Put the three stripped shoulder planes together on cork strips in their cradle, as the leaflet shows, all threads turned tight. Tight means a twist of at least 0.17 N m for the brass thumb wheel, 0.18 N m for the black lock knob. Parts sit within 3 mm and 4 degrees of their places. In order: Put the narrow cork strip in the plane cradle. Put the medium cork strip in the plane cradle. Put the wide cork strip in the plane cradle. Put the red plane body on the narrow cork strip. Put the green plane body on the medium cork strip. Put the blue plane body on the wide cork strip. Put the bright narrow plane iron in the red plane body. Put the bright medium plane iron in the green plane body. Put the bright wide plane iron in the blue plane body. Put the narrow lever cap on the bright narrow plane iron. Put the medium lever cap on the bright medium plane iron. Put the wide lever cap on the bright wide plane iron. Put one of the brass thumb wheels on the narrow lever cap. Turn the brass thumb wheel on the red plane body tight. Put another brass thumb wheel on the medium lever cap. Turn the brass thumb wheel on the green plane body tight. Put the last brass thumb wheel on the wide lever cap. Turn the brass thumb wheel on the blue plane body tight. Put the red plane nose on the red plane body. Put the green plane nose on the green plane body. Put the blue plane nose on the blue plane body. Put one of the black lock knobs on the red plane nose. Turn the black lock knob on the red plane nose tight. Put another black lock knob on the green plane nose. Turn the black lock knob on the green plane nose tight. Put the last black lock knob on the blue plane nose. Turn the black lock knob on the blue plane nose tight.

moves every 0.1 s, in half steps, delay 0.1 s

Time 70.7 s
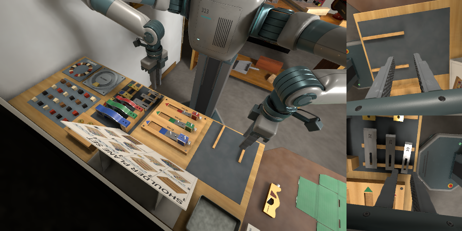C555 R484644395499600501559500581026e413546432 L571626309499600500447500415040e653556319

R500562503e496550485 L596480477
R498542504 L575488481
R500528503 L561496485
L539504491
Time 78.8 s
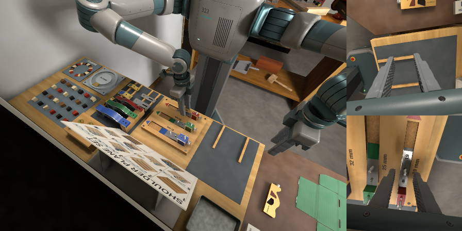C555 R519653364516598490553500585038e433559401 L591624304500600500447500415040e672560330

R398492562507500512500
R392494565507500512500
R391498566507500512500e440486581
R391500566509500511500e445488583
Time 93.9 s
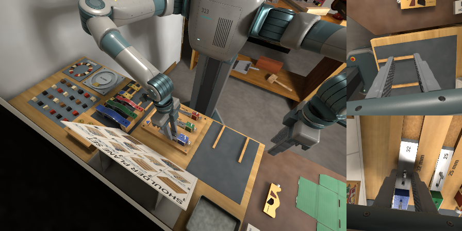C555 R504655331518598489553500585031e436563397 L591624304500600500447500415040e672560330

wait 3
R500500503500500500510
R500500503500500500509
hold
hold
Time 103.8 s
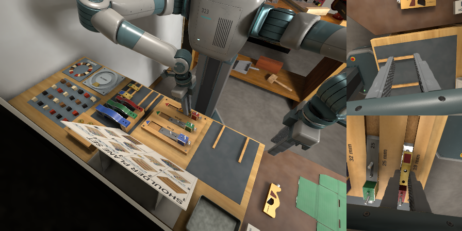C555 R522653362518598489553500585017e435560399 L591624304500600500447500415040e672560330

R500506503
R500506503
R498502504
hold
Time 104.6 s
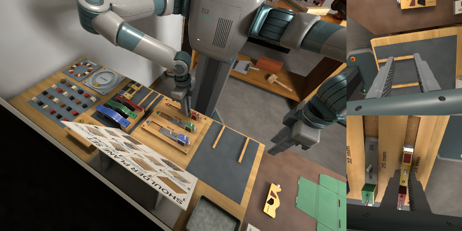C555 R522655362518598489553500585017e435561399 L591624304500600500447500415040e672560330

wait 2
R498498504
R495488507
R486478512501500502500
R470470523e479472525
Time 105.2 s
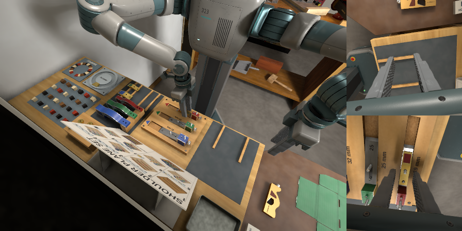C555 R522655363518598489553500585036e435561399 L591624304500600500447500415040e672560330

R449470535501500504500
R426476552502502506500
R411482565504502507500
R399490572506502508500e437480584
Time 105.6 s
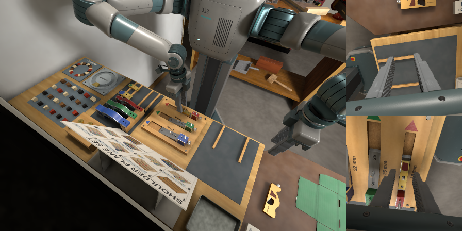C555 R515650367516598489553501585036e430556405 L591624304500600500447500415040e672560330

R396494575506502508500e434486592
R397496573506500508500e441486594
R397498573506502508500e440494600
R397500573506502508500e446496603
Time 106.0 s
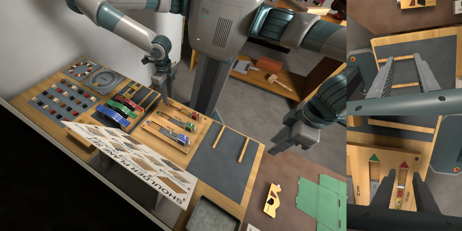C555 R497649379512599492554500584036e418553421 L590624304500600500447500415040e672560330

R396500575506502508500e448494612
R396500575505500509500
R396500575505500509500
R397500573505502509500
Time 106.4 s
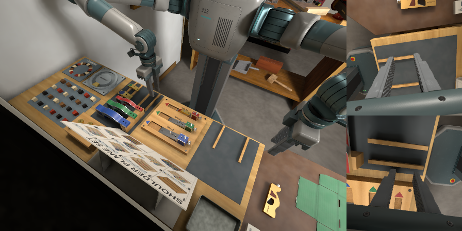C555 R479649391508600495555500584036e408552440 L591624304500600500447500415040e672560330

R399502572506502508500e472506615
R406504566506502508500e480506603
R418506558506502508500e485508588
R435510547e491512570
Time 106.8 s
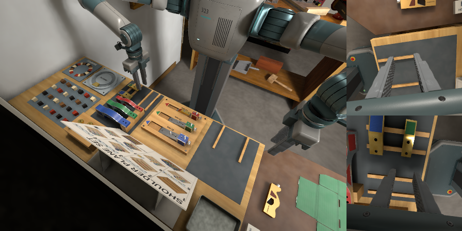C555 R461649403503600498555500583036e402553461 L590624304500600500447500415040e672560330

R452514536
R470516523503500503500
R482514513
hold
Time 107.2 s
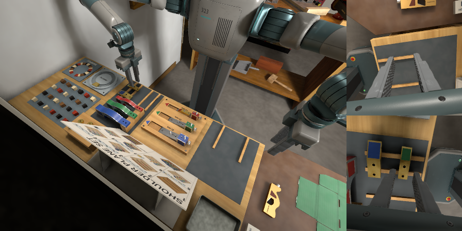C555 R452652409501600500556500583036e401556472 L590624304500600500447500415040e672560330

R498504504
hold
hold
hold
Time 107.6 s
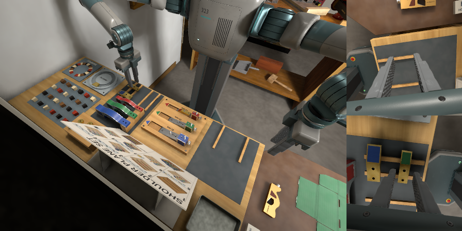C555 R451653410500600500556500583036e401557472 L590624304500600500447500415040e672560330

R501504502
R501512502
R501522502498498501500
R500530500e498526488
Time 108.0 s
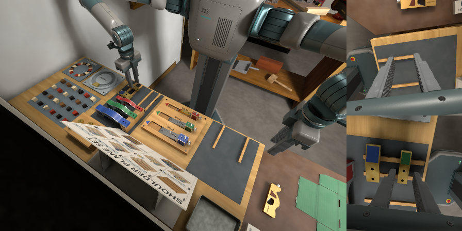C555 R451654410500600500556500583036e401557472 L590624304500600500447500415040e672560330

R501530502e495534497
R500526503500500500500e496534498
R500520503
R498514501
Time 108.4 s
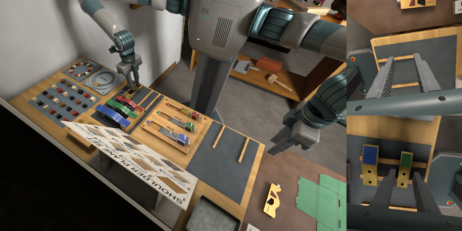C555 R451659410500600500555500583036e400562471 L590624304500600500447500415040e672560330

hold
R501502502
hold
hold
hold
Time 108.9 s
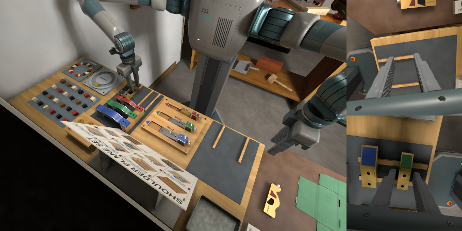C555 R451661410500600500555500583036e400563471 L590624304500600500447500415040e672560330

R501498502500500500464
hold
hold
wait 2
R506488498
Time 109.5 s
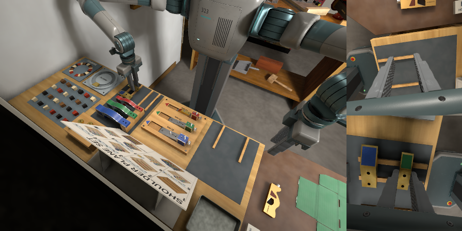C555 R451661410500600500555500583023e400563471 L590624304500600500447500415040e672560330

R512478490499500498500
R528468474
R542466457497500497500
R562466437496498495500
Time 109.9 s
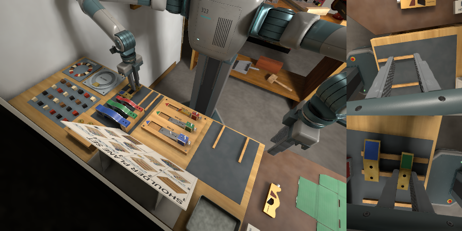C555 R453657407501600500555500583023e400562469 L590624304500600500447500415040e672560330

R576470423495498494500e519478395
R585474415494498492500e525480387
R588476413494500492500e531482385
R588478413495500491500e535488389
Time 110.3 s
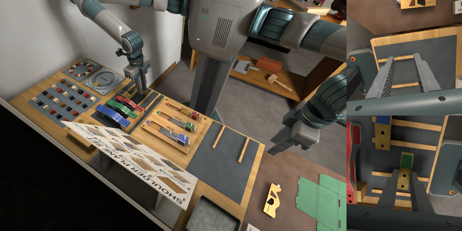C555 R466653394504600497555500584023e403558452 L590624304500600500447500415040e672560330

R590478411495498491500e539490391
R588480413494498492500e545496395
R588480413494498492500e547496400
R588480413494500492500e549502403
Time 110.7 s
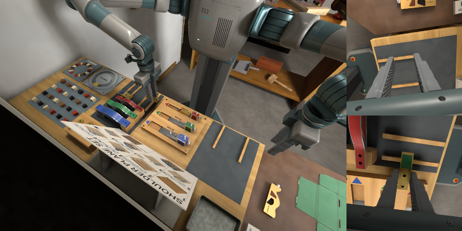C555 R482649378509600495554500584023e410556433 L590624304500600500447500415040e672560330

R588480413494500492500e553500408
R588480413494500492500e556504411
R587482414494498492500e558504417
R579486420494498492500e556504427
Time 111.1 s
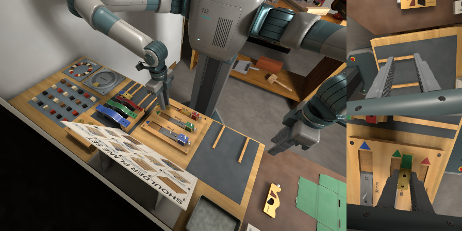C555 R497646363513599492554500584023e420556417 L591624304500600500447500415040e672560330

R570492431494498492500
R554498446495500494500
R540502461
R526508475497500497500
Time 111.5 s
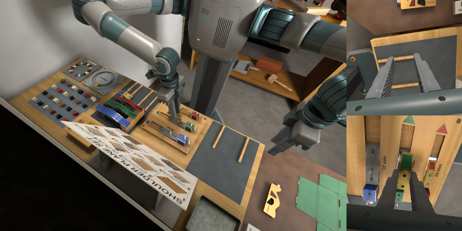C555 R509646351517598490553500585023e429557405 L591624304500600500447500415040e672560330

R514508486
R506506495
hold
R500500503
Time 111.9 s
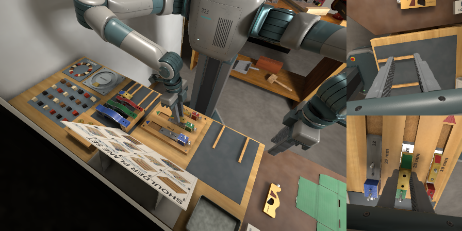C555 R512647348518598489553500585023e432559402 L591624304500600500447500415040e672560330

hold
hold
R500506503
R500514503
R498520504
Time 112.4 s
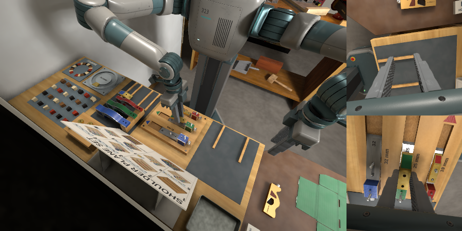C555 R512648348518598489553500585023e432559402 L591624304500600500447500415040e672560330

R498518504
R498516504
R500514503
R500514503
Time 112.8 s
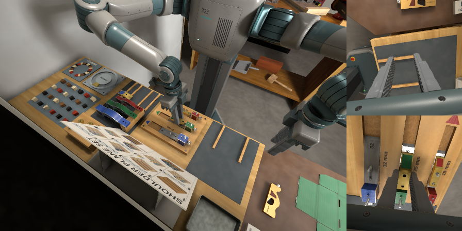C555 R512652348518598489553500585023e432562401 L591624304500600500447500415040e672560330

R500512503
R500510503
R500508503
R500506503
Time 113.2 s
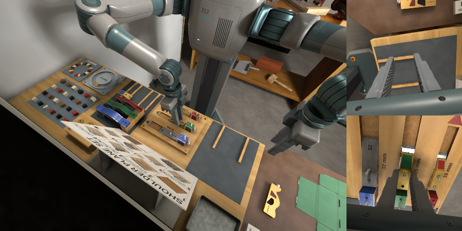C555 R512654348518598489553500585023e432564401 L591624304500600500447500415040e672560330

R498504504
hold
hold
hold
R500498503500500500520
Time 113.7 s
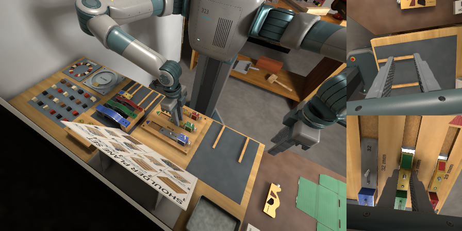C555 R512655348518598489553500585023e432564401 L591624304500600500447500415040e672560330

hold
hold
hold
R498492504
R492480506
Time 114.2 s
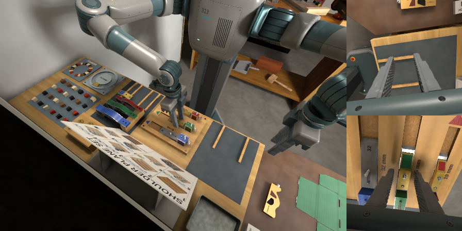C555 R512655348518598489553500585043e432564401 L591624304500600500447500415040e672560330

R479468515
R461460528500500503500
R438462544501500504500e462468548
R417468560504500507500e450466565
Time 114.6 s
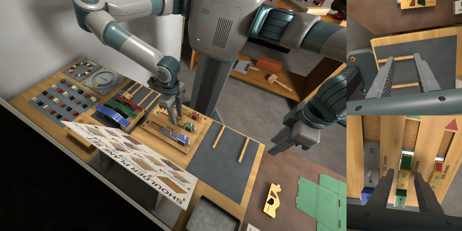C555 R509651350517598489553500585043e429562404 L591624304500600500447500415040e672560330

R402476570506500508500e444470579
R394484576506500508500e440480590
R391486576506500508500e441484594
R391490579506500508500e445490596
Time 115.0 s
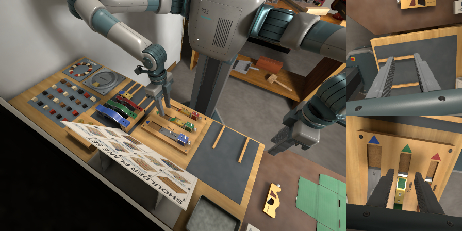C555 R493646360513599491553501585043e420556417 L591624304500600500447500415040e672560330

R391490576506500508500e451492597
R393492577506500508500e454494601
R393492577506498510500
R391492576506498510500
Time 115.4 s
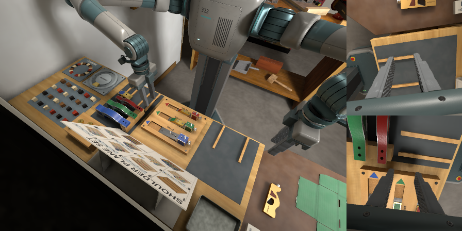C555 R474645373509599494553500585043e410554435 L591624304500600500447500415040e672560330

R391494576506500510500
R390498577506500508500e474502603
R399506572506500508500
R411518565505500506500
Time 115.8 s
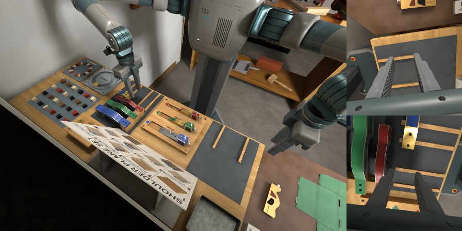C555 R456644385504600497552500585043e404555453 L590624304500600500447500415040e672560330

R433530548504500507500
R456538532
R477538516
R491530508
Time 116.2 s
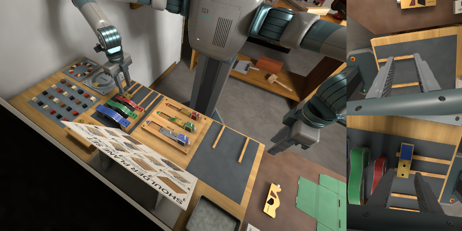C555 R442648394501600499552500585043e401558466 L590624304500600500447500415040e672560330

R497518503
hold
hold
R503500503
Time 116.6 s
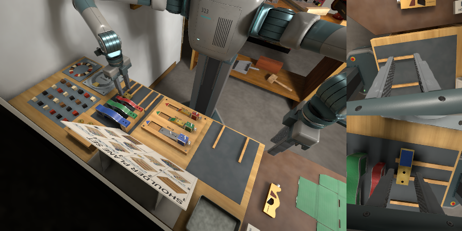C555 R441653395500600500552500585043e401560466 L590624304500600500447500415040e672560330

hold
hold
hold
R500504500
R500512500500502500500
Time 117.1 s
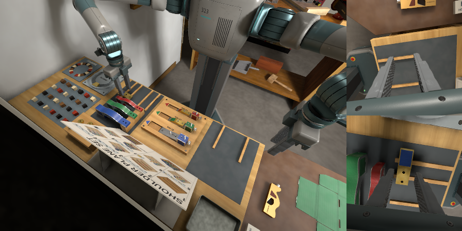C555 R441653395500600500552500585043e401560466 L590624304500600500447500415040e672560330

R500522500
R501530502
R501530502
R500528503
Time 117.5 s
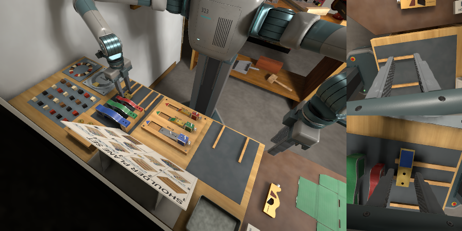C555 R441656395500600500553500585043e401562465 L590624304500600500447500415040e672560330

R498520501
R500514503
Re500496494
hold
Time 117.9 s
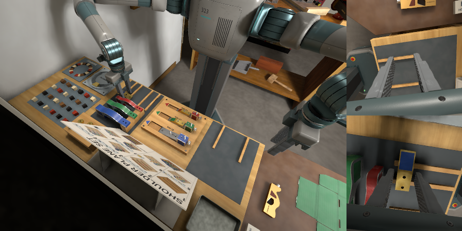C555 R441660395500600500553500585043e401564464 L590624304500600500447500415040e672560330

hold
hold
R501498502500500500460
R501498502500500500460
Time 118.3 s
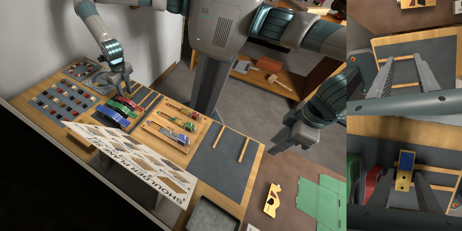C555 R441661395500600500553500585043e401563464 L590624304500600500447500415040e672560330

R501498502500500500468
hold
R500496503
R500486503
R500470503
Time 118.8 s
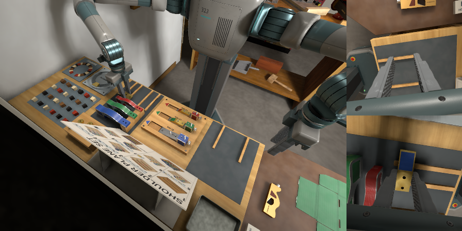C555 R441661395500600500553500585030e401563463 L590624304500600500447500415040e672560330

R500444500
R505426496
R525418477499500498500
R548422454497500497500
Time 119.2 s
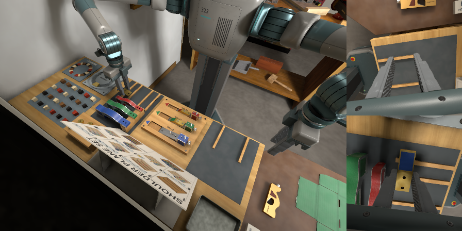C555 R441652394500600500553500585030e401560465 L590624304500600500447500415040e672560330

R570442431498500494500e520462415
R581462416496500493500
R589480410495500491500
R590488408494500492500
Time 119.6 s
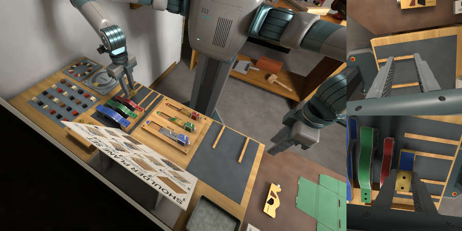C555 R453643383503600498553500585030e404554454 L590624304500600500447500415040e672560330

R592492410494500492500e538498390
R592494410494500492500e542496394
R590492408494500492500e547500395
R590494408494500492500e548504402
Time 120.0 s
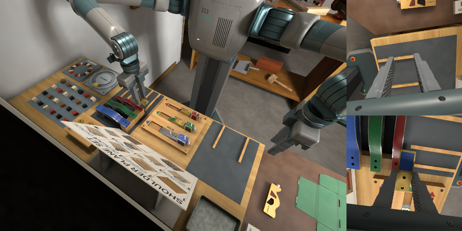C555 R469641367508600496553500585030e410553435 L590624304500600500447500415040e672560330

R590494408494500492500e552508404
R590494408492500491500e556512405
R590494408492500491500e557512413
R587498411494500492500
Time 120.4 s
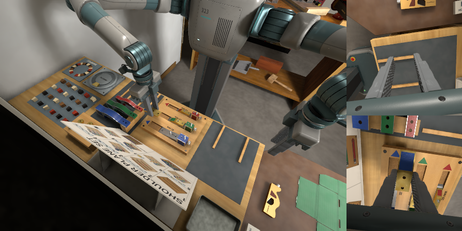C555 R485641351512599493553499585030e419553418 L591624304500600500447500415040e672560330

R581506419494500492500
R570512431495500494500
R551520449
R536524465495500497500
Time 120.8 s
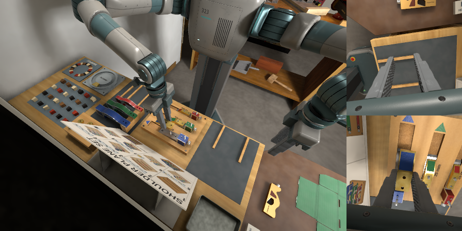C555 R499643337516598491553499585030e429556405 L591624304500600500447500415040e672560330

R519522482
R509518492
R502510499
hold
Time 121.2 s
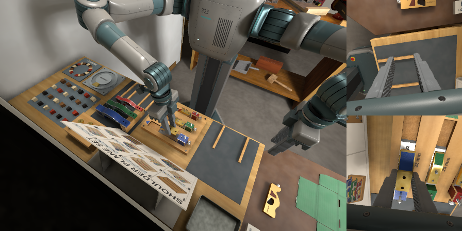C555 R502647333517598489553500585030e433560401 L590624304500600500447500415040e672560330

hold
hold
R500506503
R500514503
R500520503
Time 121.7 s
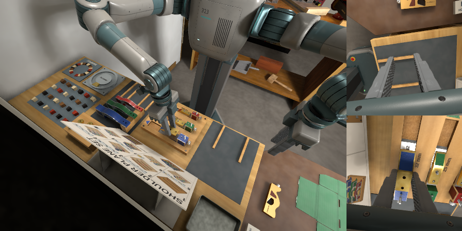C555 R502647333517598489553500585030e433561400 L591624304500600500447500415040e672560330

R500518503
R500516503
R500514503
R500514503
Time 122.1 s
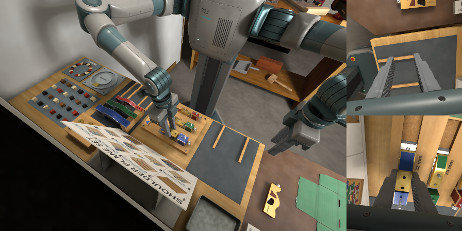C555 R502651333518598489553500585030e433563400 L591624304500600500447500415040e672560330

R498512504
R498510504
R498508504
R500506503
